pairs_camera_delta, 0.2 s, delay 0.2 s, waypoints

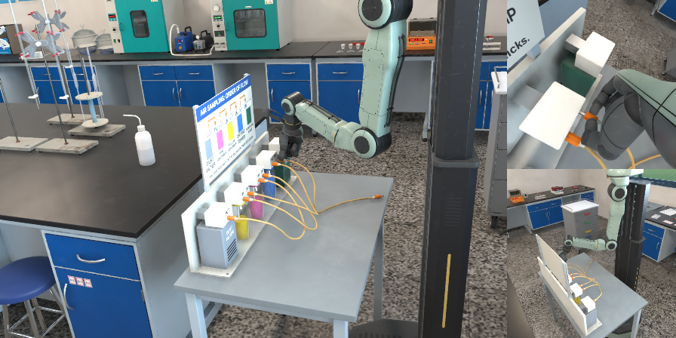R 113 -27 1903, -24 96 15, 33 -7 94, 0, tips 22 42 128, 25 68 131, 8 54 76, -14 52 67. Base. Camera 895, -9 -92 -39

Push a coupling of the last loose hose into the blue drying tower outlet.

position x=-11 y=+0 z=+2 rotation rx=-0.3 ry=-0.3 rz=-0.3 grip=+1 thumb thumb_x=+3 thumb_y=+21 thumb_z=-13 index index_x=+4 index_y=-21 index_z=-14 middle middle_x=+0 middle_y=-1 middle_z=+0 ring ring_x=+0 ring_y=+0 ring_z=+0 | base forward=+0 left=+0 turn_left=+0.0
